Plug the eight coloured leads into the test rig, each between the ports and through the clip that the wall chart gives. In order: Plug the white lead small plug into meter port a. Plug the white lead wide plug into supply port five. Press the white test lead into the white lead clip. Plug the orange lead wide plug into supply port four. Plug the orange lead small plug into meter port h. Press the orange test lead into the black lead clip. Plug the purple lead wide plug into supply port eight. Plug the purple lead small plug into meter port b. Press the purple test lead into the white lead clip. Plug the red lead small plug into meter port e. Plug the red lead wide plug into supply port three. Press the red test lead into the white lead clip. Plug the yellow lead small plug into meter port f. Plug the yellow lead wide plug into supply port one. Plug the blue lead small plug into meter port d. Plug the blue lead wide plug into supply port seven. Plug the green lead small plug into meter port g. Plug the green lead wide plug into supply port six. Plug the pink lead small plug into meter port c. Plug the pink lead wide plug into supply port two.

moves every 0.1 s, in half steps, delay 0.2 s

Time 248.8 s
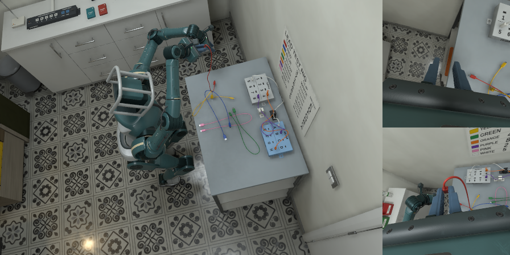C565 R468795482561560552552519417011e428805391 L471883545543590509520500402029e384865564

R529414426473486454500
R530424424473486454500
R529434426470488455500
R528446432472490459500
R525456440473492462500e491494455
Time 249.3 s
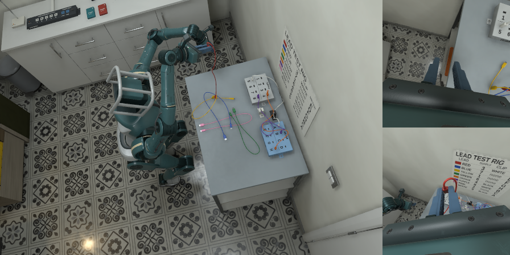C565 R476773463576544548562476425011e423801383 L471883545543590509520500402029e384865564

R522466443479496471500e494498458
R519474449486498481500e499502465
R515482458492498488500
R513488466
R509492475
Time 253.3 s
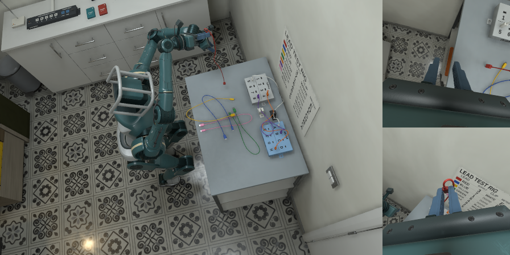C565 R474778486584531545554446436011e420802398 L471883545542590509520500402029e384865564

R508452461
R508450459
R508454463
R506462469
R505472476
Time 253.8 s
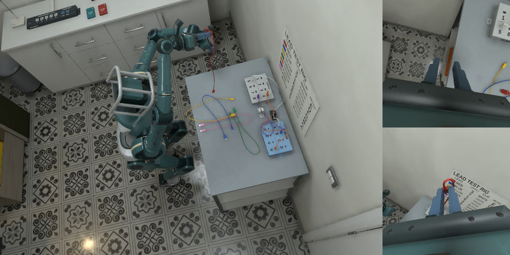C565 R476767477584532545555446436011e418801397 L471883545543590509520500402029e384865564

R503482484
R502490492
hold
hold
hold
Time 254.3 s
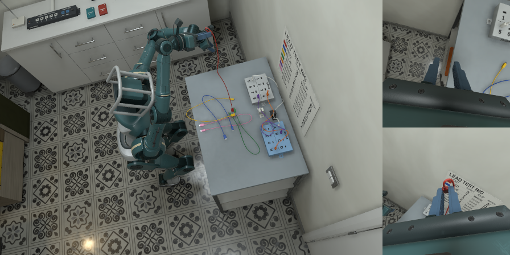C565 R477762472584531545555446436011e416800399 L471883545542590509520500402029e384865564

hold
hold
hold
hold
hold
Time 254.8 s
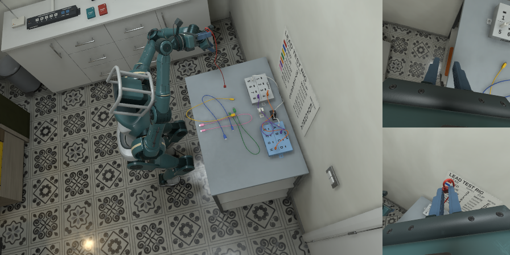C565 R477762472584531545555446436011e416800399 L471883545543590509520500402029e384865564

hold
hold
hold
hold
hold
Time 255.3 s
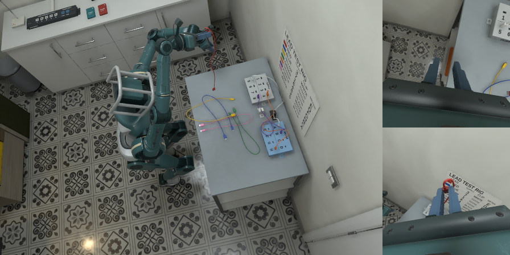C565 R477762472584531545555446436011e416800399 L471883545543590509520500402029e384865564

hold
hold
hold
hold
hold
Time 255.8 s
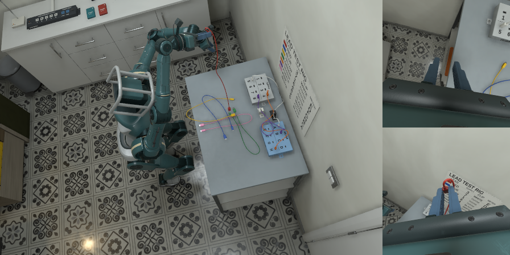C565 R477762472584531545555446436011e416800399 L471883545543590509520500402029e384865564

hold
hold
hold
hold
hold
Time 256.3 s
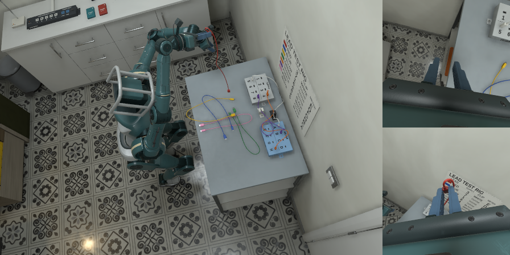C565 R477762472584531545555446436011e416800399 L471883545543590509520500402029e384865564

hold
hold
hold
hold
hold
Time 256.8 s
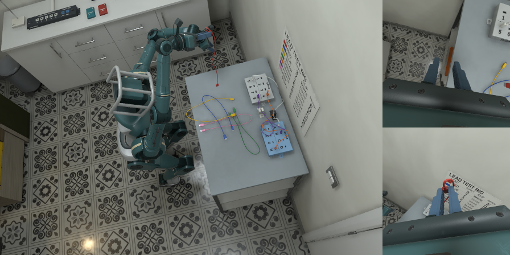C565 R477762472584531545555446436011e416800399 L471883545543590509520500402029e384865564

hold
hold
hold
hold
hold
